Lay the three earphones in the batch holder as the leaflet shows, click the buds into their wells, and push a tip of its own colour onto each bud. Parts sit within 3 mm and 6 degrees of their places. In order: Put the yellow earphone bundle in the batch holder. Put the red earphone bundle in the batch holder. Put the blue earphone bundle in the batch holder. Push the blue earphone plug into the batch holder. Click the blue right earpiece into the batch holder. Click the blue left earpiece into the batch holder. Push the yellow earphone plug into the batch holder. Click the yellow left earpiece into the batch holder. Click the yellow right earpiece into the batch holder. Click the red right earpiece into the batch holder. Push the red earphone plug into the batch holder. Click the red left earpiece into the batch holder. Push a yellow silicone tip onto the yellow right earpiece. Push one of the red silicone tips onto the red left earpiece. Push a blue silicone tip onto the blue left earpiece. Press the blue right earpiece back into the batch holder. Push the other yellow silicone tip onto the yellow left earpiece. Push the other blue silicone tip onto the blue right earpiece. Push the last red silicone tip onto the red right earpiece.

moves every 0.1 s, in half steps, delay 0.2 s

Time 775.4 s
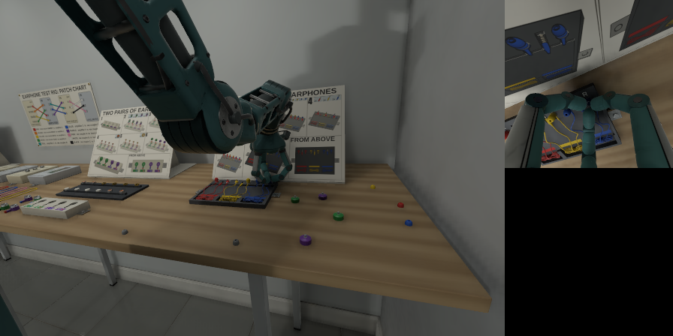C517 R506558402500600500529500404008t500487636i511506636m489506636e482505327

hold
R500508500t500505500i496498501m504498501
R500516500
R500514500t500505500i496498500m504498500
Rt500505500i495497500m505497500
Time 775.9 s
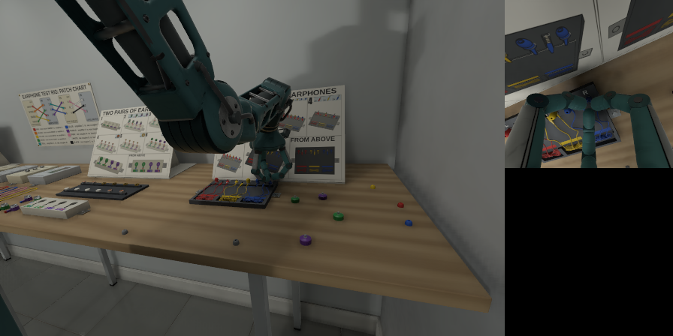C517 R506558402500600500529500404007t500488637i510506636m490506636e482505327

Rt500503498i495497496m505497496
hold
Rt500505496i494496495m507496494
Rt500504498m506496496
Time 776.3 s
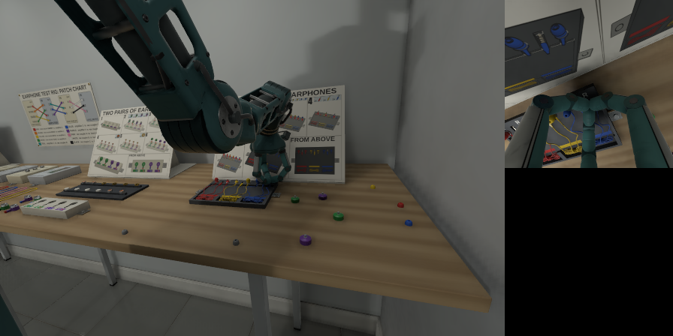C517 R506559402500600500529500404000t500492637i507504638m492504638e482505327

hold
R501502498
hold
hold
hold
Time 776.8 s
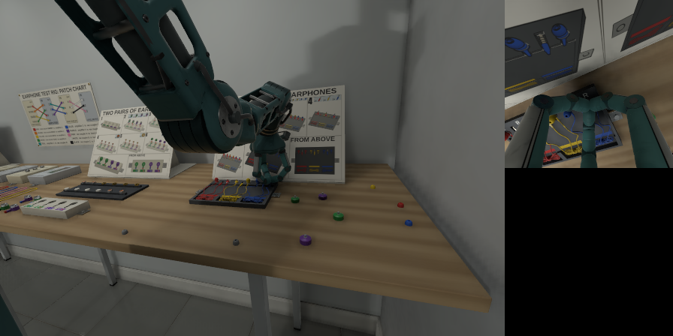C517 R506559403500600500529500404000t500493636i508504637m493504637e482505327

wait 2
R501508498
R501512498
R501516498
R501520498
hold
R501518498
R501512498
